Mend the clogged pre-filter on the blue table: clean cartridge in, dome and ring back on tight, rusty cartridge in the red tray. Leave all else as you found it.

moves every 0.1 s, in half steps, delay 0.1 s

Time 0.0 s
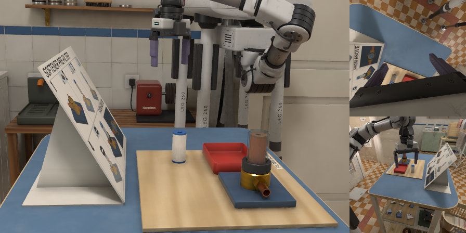C514 R498541561500600500572500570110e585508554

hold
B501501499
B502504496
B504508492
B506512487
B508516483
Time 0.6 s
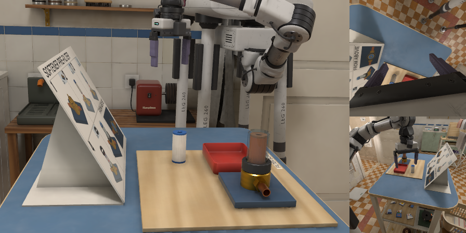C514 R498541561500600500573500569110e585508554

B510520479
B512524476
B514527472
B515530468
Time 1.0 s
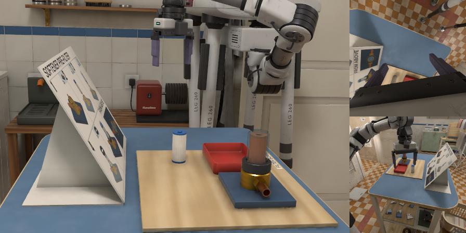C514 R500541563500600500576500564110e586508551

B517532465
B519535463
B520537460
B521540458
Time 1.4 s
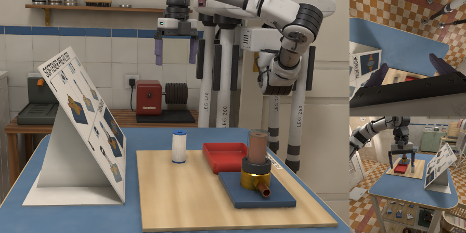C514 R503541567500600500583500556110e587508546

B522541456
B523543454
B523543453
B524544453
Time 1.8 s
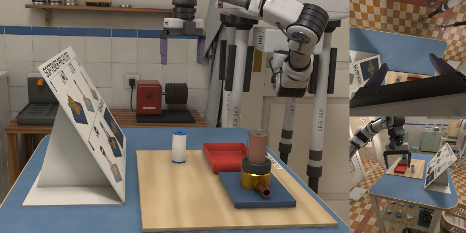C514 R507541571500600500588500547110e588508539

B524544453
B524545452
B524544453
B523543454
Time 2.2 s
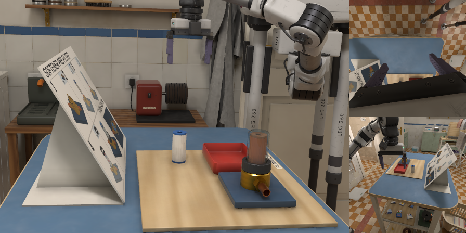C514 R513541575500600500595500532110e588508532

B522542455
B522541456
B521539458
B520537461
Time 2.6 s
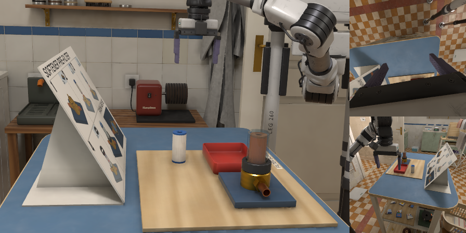C514 R517541578500600500598500521110e587508526

B518534464
B516532467
B515529470
B513525473
